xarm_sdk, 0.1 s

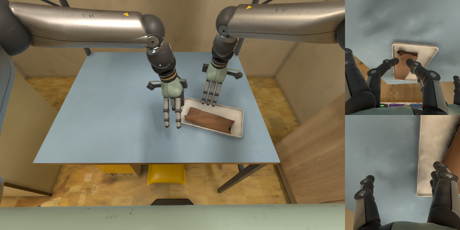R 628 -184 57, 6 -2 -100, -95 30 -6, 126, tips 0 -75 145, 23 74 147, 0 73 147, -23 74 146. L 515 -37 82, -9 -30 -95, 96 -29 0, 15, tips 0 17 145, 23 -102 130, 0 -16 147, -23 -103 129. Base. Camera 128 -1 576, 57 -1 -82, -1 -100 0
right.set_servo_cartesian([628.4, -184.0, 56.6, -176.4, -0.2, -107.6])
right.set_gripper_position(850)
right.move_thumb(0.0, -75.4, 144.7)
right.move_index(23.0, 73.9, 146.8)
right.move_middle(0.0, 73.2, 147.2)
right.move_ring(-23.0, 74.2, 146.4)
left.set_servo_cartesian([515.3, -37.0, 81.7, 180.0, 18.0, 73.4])
left.set_gripper_position(102)
left.move_thumb(0.0, 17.1, 145.0)
left.move_index(23.0, -102.0, 129.5)
left.move_middle(0.0, -15.7, 146.6)
left.move_ring(-23.0, -103.1, 128.7)
base.move(0.0, 0.0, 0.0)

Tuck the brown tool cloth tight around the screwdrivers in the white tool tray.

right.set_servo_cartesian([629.6, -183.4, 42.6, -176.2, -0.1, -107.6])
right.move_thumb(0.0, -75.2, 145.2)
right.move_index(23.0, 73.5, 146.9)
right.move_middle(0.0, 72.9, 147.2)
right.move_ring(-23.0, 73.8, 146.5)
left.set_servo_cartesian([515.2, -37.6, 81.8, 179.9, 18.0, 73.4])
left.set_gripper_position(105)
left.move_thumb(0.0, 17.5, 145.1)
left.move_index(23.0, -102.3, 129.3)
left.move_middle(0.0, -16.0, 147.2)
left.move_ring(-23.0, -103.0, 128.7)
base.move(0.0, -0.1, 0.0)
